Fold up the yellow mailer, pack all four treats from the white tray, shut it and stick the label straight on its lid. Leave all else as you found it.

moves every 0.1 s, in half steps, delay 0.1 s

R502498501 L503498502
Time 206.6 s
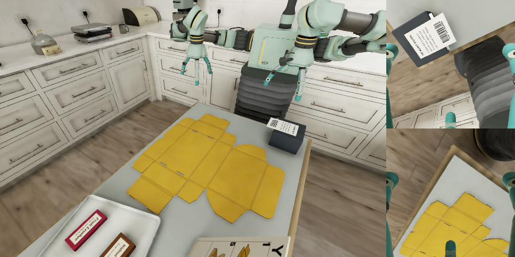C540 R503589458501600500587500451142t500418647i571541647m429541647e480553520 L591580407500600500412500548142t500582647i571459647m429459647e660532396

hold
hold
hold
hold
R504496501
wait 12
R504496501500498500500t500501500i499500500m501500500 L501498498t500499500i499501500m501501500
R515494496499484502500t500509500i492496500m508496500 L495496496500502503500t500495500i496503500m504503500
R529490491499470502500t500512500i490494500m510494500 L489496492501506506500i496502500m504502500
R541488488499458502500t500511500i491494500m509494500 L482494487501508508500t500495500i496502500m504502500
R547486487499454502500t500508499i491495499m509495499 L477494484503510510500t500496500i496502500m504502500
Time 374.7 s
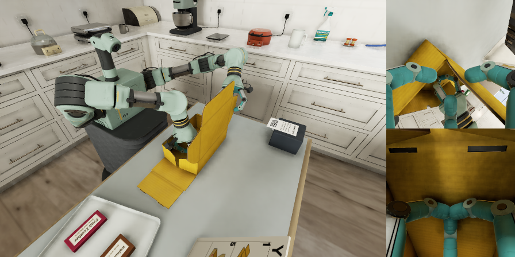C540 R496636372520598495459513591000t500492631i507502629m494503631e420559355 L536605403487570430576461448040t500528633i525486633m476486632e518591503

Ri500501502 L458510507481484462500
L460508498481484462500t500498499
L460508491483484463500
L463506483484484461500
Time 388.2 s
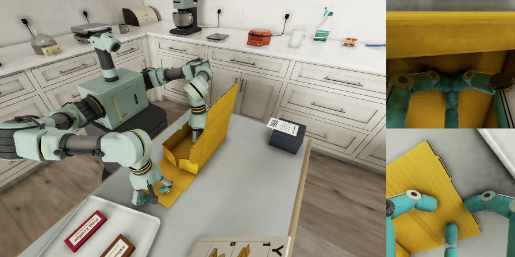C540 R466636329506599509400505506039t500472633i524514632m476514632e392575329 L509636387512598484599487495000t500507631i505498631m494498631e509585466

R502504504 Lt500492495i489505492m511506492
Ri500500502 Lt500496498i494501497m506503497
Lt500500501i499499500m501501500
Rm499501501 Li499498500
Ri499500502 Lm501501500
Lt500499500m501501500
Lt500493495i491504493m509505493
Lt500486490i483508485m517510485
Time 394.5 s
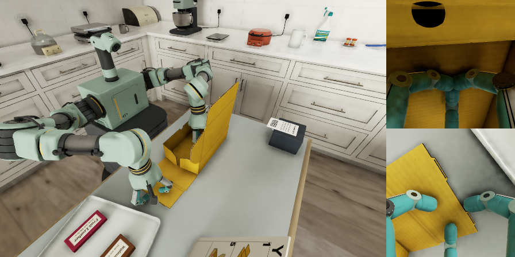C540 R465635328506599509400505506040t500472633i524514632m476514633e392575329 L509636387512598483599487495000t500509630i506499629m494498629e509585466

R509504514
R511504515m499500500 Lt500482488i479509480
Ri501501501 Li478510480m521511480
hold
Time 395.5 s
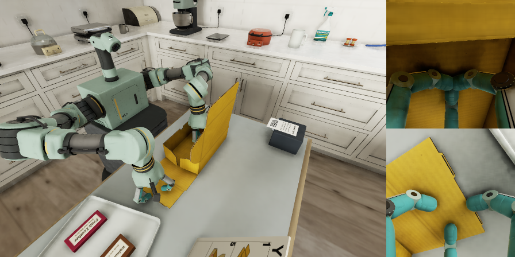C540 R467635330506599509400505506042t500472633i526515632m476514632e394575329 L508636387513598483599486495000t500509631i506500630m495498631e509585466

R502494501517498490500i496497501 Lm500500501
R502492501518500488500 Lt500499500i498495500m500500501
R502490501517500490500i496497500
R500488503517500490500i495497499 Lm500500501
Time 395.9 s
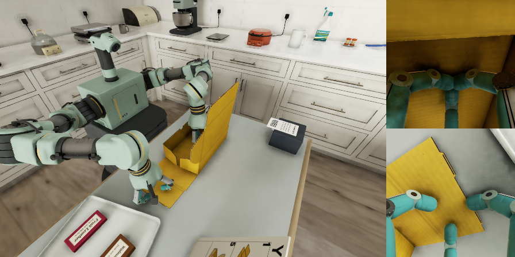C540 R467634330511598516401510506042t500472633i526515634m476514632e391577328 L508636387513598483599486495000t500510631i506500630m494498630e509585466

R502488504516500492500i495496499 Lt500499501
R502486504514500491500i494496498 Li498494501
R502486504513500492500i494496497
R502486504511500491500i493496496
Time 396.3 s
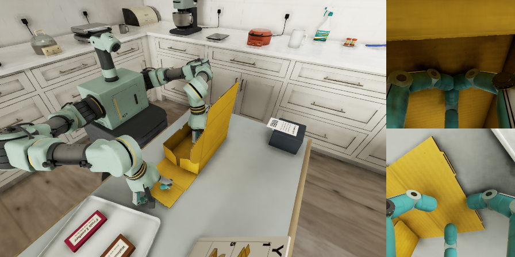C540 R467633330516596524401515508042t500472633i527515635m476514632e388579326 L508636387513598483599486495000t500510631i507500629m494498630e509585466

Lt500499501
R504492505i492495496 Lt500500501
Ri492495496 Li499493501m499500501
Ri492495496
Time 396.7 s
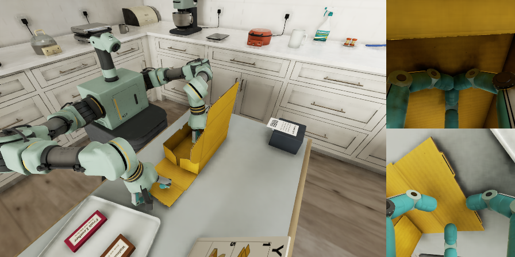C540 R467631330519594528402518508042t500472633i526515634m476514632e386581325 L508636387513598483599486495000t500510631i507500629m494498630e509585466

Ri492495496
Ri492495496 Lt500496499i494496499m504502499
R504496508 Lt500488494i486502491m512507491
R504492508498498503500i492494496 Lt500482488i479506482m520510482
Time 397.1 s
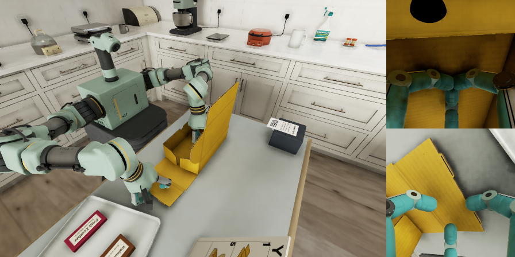C540 R467631330519594528402518509041t500472633i525515633m476514632e386581325 L508636387513598483599486495000t500510631i507500629m494498629e509585466

R506488509495498504500i491494496 Lt500481487i478507481m520511481
R507484510494498505500 Li478508481m520511481
R507484510494500505500
R507484510494500505500 Lt500482488i477508480
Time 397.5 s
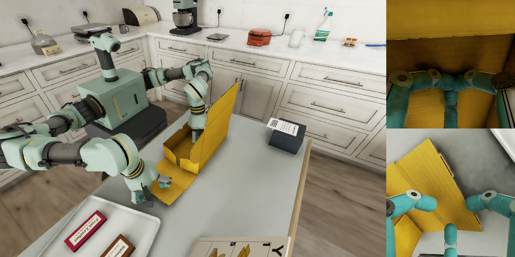C540 R467630330517595525402516508041t500472633i525514632m476514632e387579326 L508636387513598484599486495000t500508630i506501630m496498630e509585466

R507484510493500507500 Lm520511480
R507484510491500506500 Lt500481488i477509480
Lt500484489i479507482m518511482
R506494509 Lt500488493i484504488m514508488
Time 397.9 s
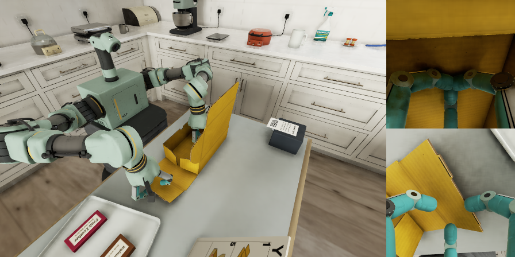C540 R467627331514597520401513507040t500472633i524514632m476514632e390576328 L508636387513598483599486495000t500508631i506500630m496498630e509585466

Lt500492496i488501493m509506493
Lt500496498i494498497m503503497
R502500501500500500500 L502500501500500500500t500499500i498495500m499501500
Lt500500501
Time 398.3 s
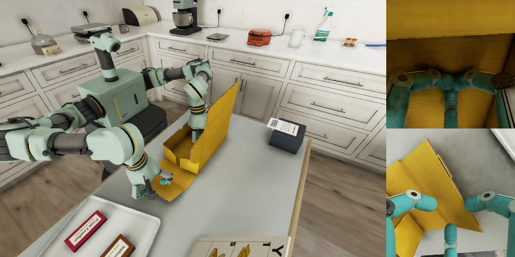C540 R467627331514597520401512507040t500472633i524514632m476514632e390575328 L508636387513598483599486495000t500509631i507500630m495498630e509585466

hold
Ri495496498 Li497496500
Ri496497499
Ri497498499
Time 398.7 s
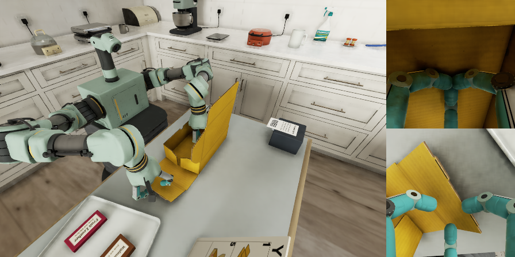C540 R467627330513597520401512508037t500472633i520511631m476514632e390575328 L509635387512598484599487494000t500510632i507498631m494497631e508584466

Ri503502502
Ri506504502 L497508500t500498499
R499496504 L497518500497500500500
R500496507499500502500i503502501 L496528499
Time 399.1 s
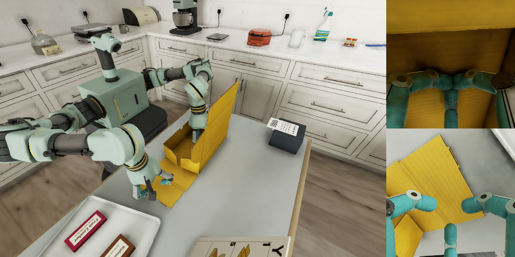C540 R467627331514597520401512507038t500472633i522512632m476514632e390575328 L509635387513598484599486495000t500509632i507498631m494497631e509584466

L496536499497498500500
R503496507498498503500 L496540499497498500500
R502492504495498504500 Lt500491495i489501494m510505494
R505492504494500505500 Lt500484489i482506485m517509485
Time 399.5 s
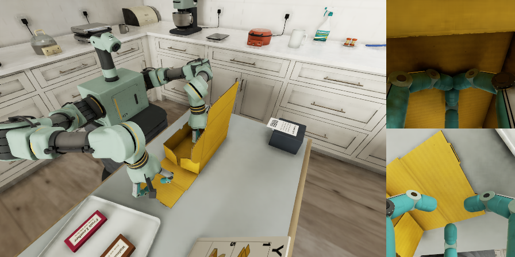C540 R467627332513597519401511507040t500472633i524514632m476514632e390575329 L508636387513598483599486495000t500510632i506499630m494498630e509585466

Lt500481486i478508480m521511480
Lt500482487i478509480
R500498500 Lt500482488i478509480m521512480
R500498500
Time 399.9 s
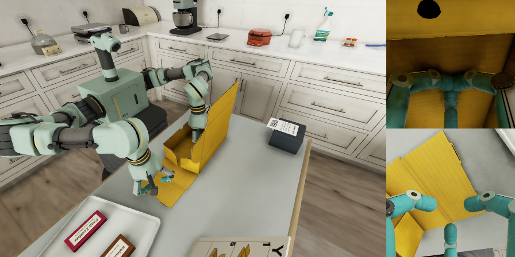C540 R468626332511598516401510507040t500472633i524514632m476514632e392573330 L508636387512598483599487495000t500508630i506500630m495498630e509585466

hold
R501502498
R497512490495498504500 Lt500487492i484506487m515508487
R493526483490498507500 Lt500499498i497498496m502501496
R491536479487498508500 Lt500508502i507492502m492495502
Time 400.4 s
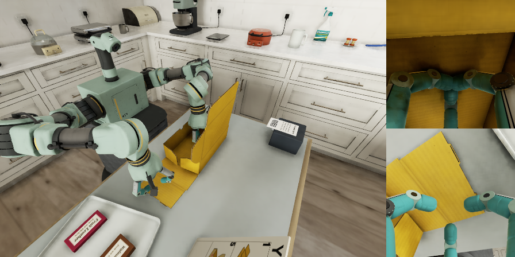C540 R467627331510598515401509506040t500472633i524514632m476514632e392573330 L508636387512598483599487495000t500508631i506500630m495498631e509585466

R491542481488498506500 Lt500509502i509490502m490495502
R494542488492498504500 Li510489505
R498538496 Li511488508m494496503
R504526505 Lt500504504i512487511m495496504
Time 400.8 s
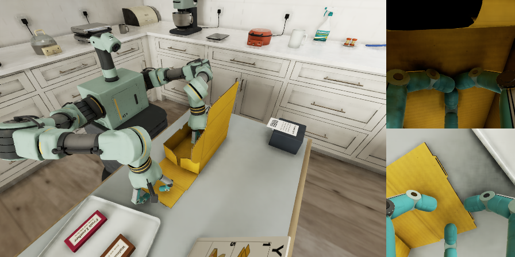C540 R466634328506599509400506505040t500472633i524514632m476514632e392575329 L508636387512598483599487495006t500514630i507500625m489495629e509585466

R508514513 Lt500503503i509487510
R510504517 Lt500501501i505492506m500499501
R512504518i501501501 Lt500498500i501494505m503501500
Lm503501499
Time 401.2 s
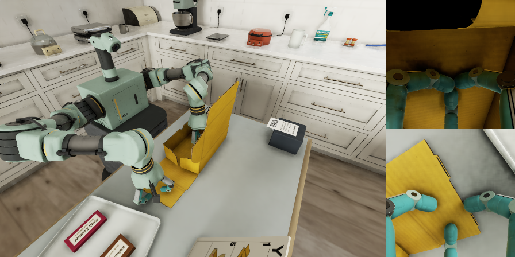C540 R467636330506599508400506505039t500472632i524514632m476514632e393576329 L508636387512598483599487495007t500514630i507500624m489494630e509585466

Li501494505m504501499
Lt500498500i501495505
Ri498499501 Li502494506m501500501
R502504504 Lt500499501m499500501
R502504504503500500500i498498502 Lm499499501
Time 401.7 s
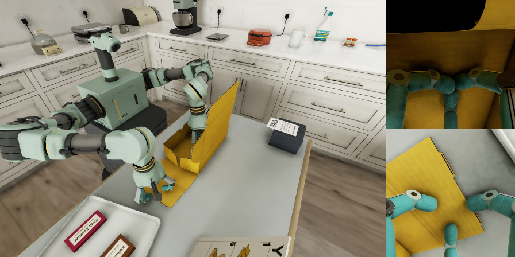C540 R467636330506599508400505505042t500472633i526515632m476514632e394576329 L508636387512598483599487495003t500513630i507501624m492496629e509585466

R502500504507500497500i497498502 Li503493507m498499502
R502496504512500494500 Lt500500502i504493507
R502494504517500490500 Lm497498502
R500492503518500488500i496497500
R502490501518500488500 Li505493508
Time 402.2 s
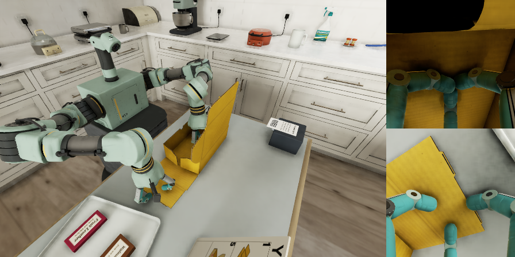C540 R467635330508599513400508505042t500472633i527515634m476514632e392577328 L508636387512598483599487495004t500513630i507501624m492495629e509585466

R503490502517500490500i495497499
R503488502516500492500i494497498
R502486504513498492500
R502484504513498492500i493496497
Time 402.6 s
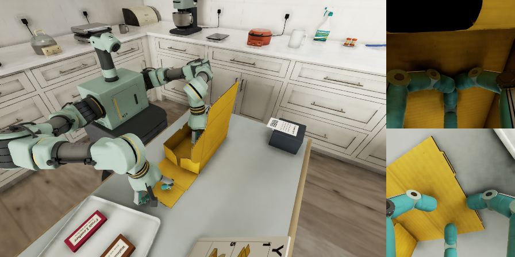C540 R467633330514597522401513506042t500472633i527516635m476514632e390579326 L508636387512598483599487496004t500513630i507501625m491495629e509585466

R502486504511498491500i493495496
R504490505509500494500
Ri492495495
hold
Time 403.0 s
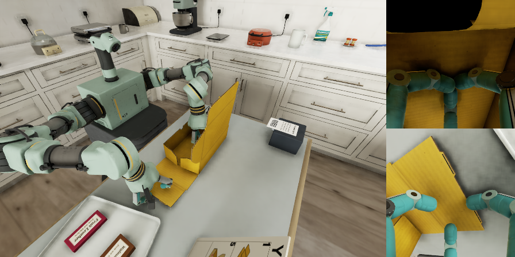C540 R467631330518594528402517507042t500472633i526515634m476514632e388581325 L508636387512598483599487496004t500513630i507501625m491495629e509585466

hold
Ri492495496
R504496508i492494496
R504494508i491494496
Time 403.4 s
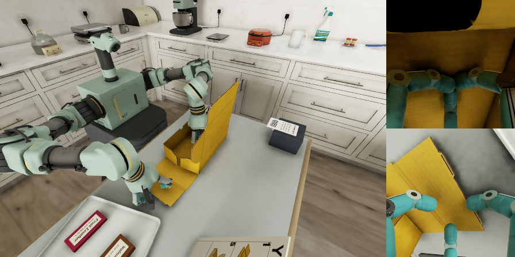C540 R467631330519594528402517507042t500472633i526515633m476514632e387581325 L508636387512598483599487496004t500513630i507501625m491495629e509585466

R504490508
R504488508
R504488508
R505488506i491494496
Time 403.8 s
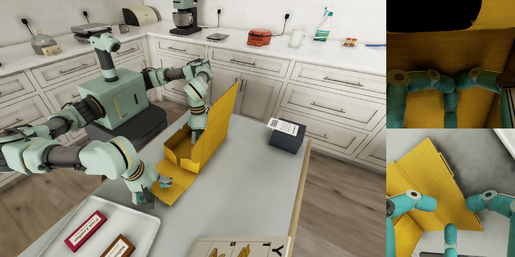C540 R467630330519594528402517507041t500472633i525515632m476514632e387581325 L508636387512598483599487496004t500513630i507501625m491495629e509585466

R505490506i491494496
hold
hold
R504496508i492495497
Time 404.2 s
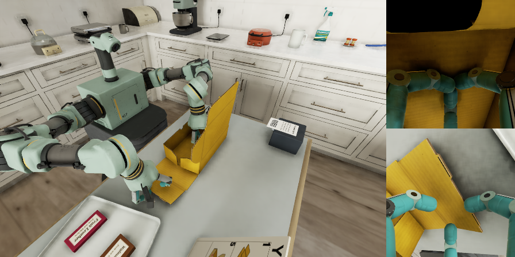C540 R467629330519594528402517507040t500472633i524514631m476514632e388580326 L508636387512598483599487496004t500513630i507501625m491495629e509585466

hold
Ri493495498
hold
hold
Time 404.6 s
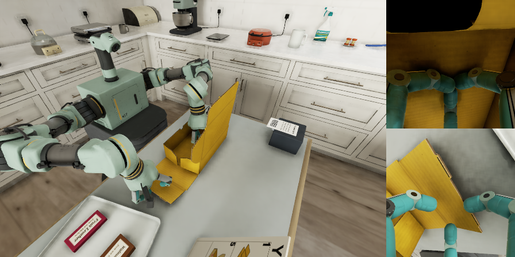C540 R467629330519594528402517507040t500472633i523514632m476514632e388580326 L508636387512598483599487496004t500513630i507501625m491495629e509585466

R507494510495498504500
R508488513490500507500i493496498
R510484517485500511500
R510484517483500510500i494496498
R510486517483498510500
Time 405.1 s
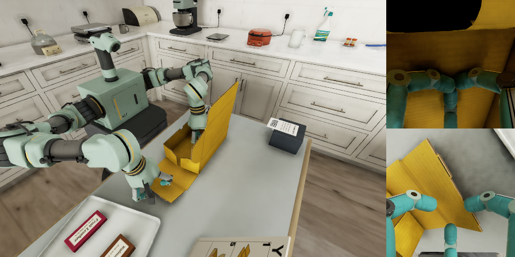C540 R467627331516596524401515507040t500472633i524514632m476514632e389577327 L508636387512598483599487496004t500513630i507501625m491495629e509585466

R512486518485498511500
R512486518486498509500
R512486518489500509500
R512486518490500507500i493495498
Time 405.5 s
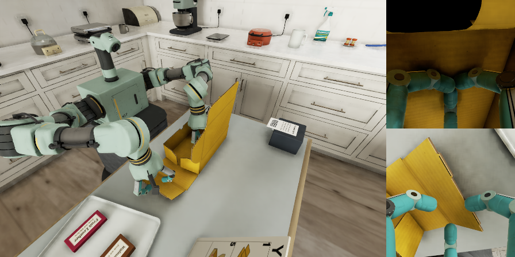C540 R468625332510598514401509505041t500472633i525514633m476514632e393573330 L508636387512598483599487496004t500513630i507501625m491495629e509585466

R512488518493500507500
R509492514
Ri492495497
hold
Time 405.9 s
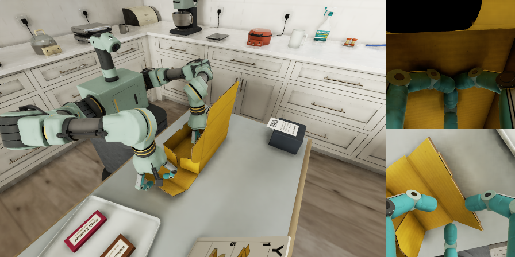C540 R469623334506599509400506505041t500472633i525514633m476514632e396570333 L508636387512598483599487496004t500513630i507501625m491495629e509585466

hold
R498512496504498498500
R491522486509498494500
R483530475514500491500
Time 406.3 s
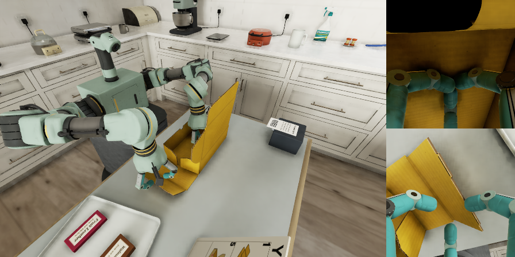C540 R469623334506599509400505505040t500472633i524514632m476514632e396570333 L508636387512598483599487496004t500513630i507501625m491495629e509585466

R479532470518500488500
R480528473523500485500
R480526476527500483500i497498499
R481522482528500481500i503502501
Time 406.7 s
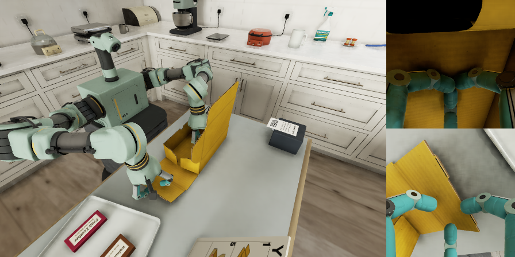C540 R466628329512598518401511505036t500472633i519510631m476514632e390576328 L508636387512598483599487496004t500513630i507501625m491495629e509585466

R484518488527500483500i506504502
R491512496519500487500
hold
R500500500
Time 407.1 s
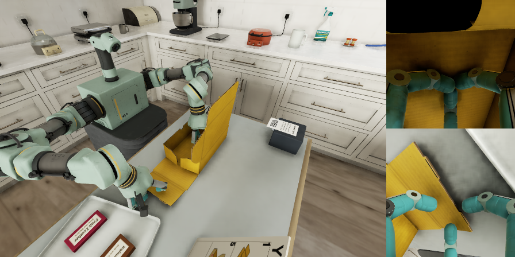C540 R464632327521592533402520508039t500472633i522513632m476514632e383584324 L508636387512598483599487496004t500513630i507501625m491495629e509585466

hold
hold
hold
R508502513
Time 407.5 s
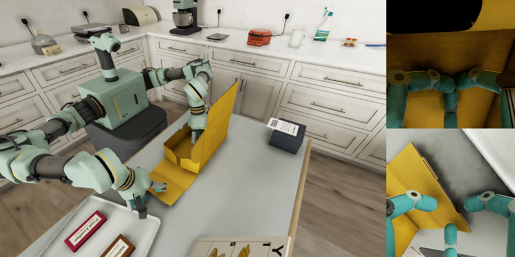C540 R464632327523591534403521508040t500472633i524514632m476514632e382584323 L508636387512598483599487496004t500513630i507501625m491495629e509585466

R514504522
R517500527
R515490523
R512478518
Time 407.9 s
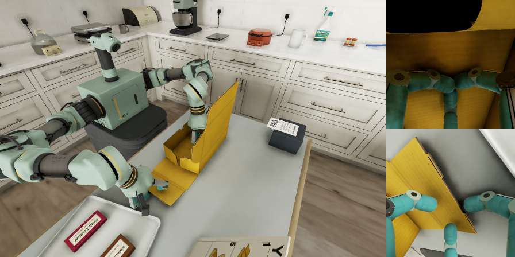C540 R465632330523591534403521508040t500472633i524514632m476514632e383584323 L508636387512598483599487496004t500513630i507501625m491495629e509585466

R509470514499500502500e516474512
R509464514498498503500e517470515
R509464514496498505500
R511462515495500504500
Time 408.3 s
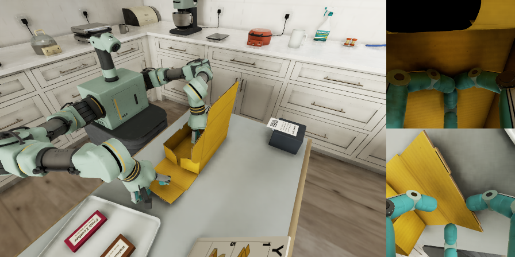C540 R467628332522592533402520508042t500472633i526515633m476514632e385581325 L508636387512598483599487496004t500513630i507501625m491495629e509585466

R512464518495500504500
R513464519495500504500i496498499
R513466519495500504500i496497499
R514468522495500504500
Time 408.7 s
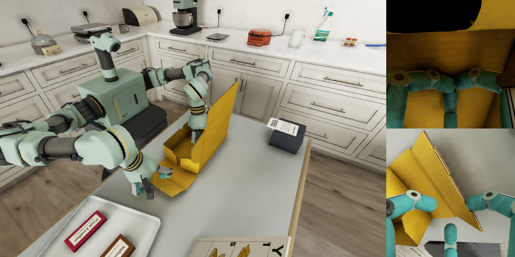C540 R468622334520593531402519507042t500472633i526515633m476514632e388577327 L508636387512598483599487496004t500513630i507501625m491495629e509585466

R514470522i496497499
R517472525496500502500
R517472525496500502500i496498500
R519474528495500504500
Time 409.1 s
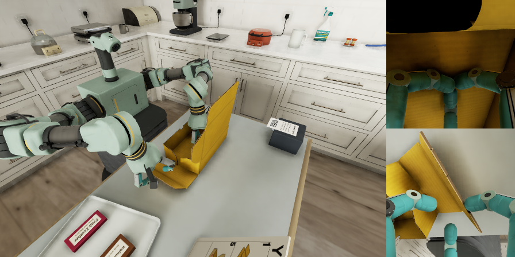C540 R470617337518594529402517507040t500472633i525514632m476514632e391573329 L508636387512598483599487496004t500513630i507501625m491495629e509585466

R519474528495500504500
R519478531495500504500
R519480531495500504500
R519482531
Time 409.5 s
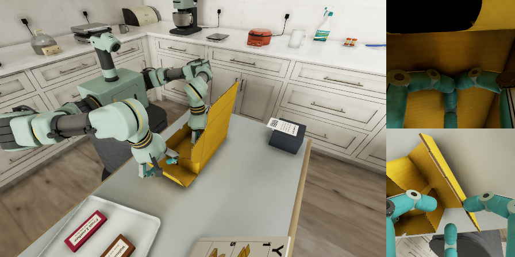C540 R473613341517595526401516507039t500472633i523513633m476514632e394569332 L508636387512598483599487496004t500513630i507501625m491495629e509585466

R519482528496500502500i499499499
R515488521
Ri499500499
hold
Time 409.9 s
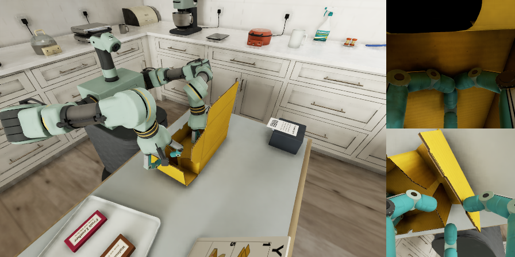C540 R476610346515596523401514506039t500472633i523513632m476514632e398567335 L508636387512598483599487496004t500513630i507501625m491495629e509585466

Ri499500500
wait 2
R510494510498514506500i499500500
R520490520497526510500i500501500
R531484535496530512500i500501500
